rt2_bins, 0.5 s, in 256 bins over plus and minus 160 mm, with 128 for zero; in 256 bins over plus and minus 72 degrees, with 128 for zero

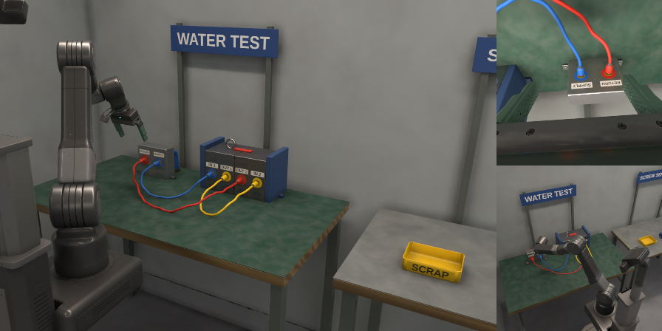R 662 267 232, 42 -3 -90, 8 100 0, 110. Base. Camera -797 -866 712, 87 37 -32, 40 -92 2

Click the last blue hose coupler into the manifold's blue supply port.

1 128 128 128 128 128 128 0 128 128 128
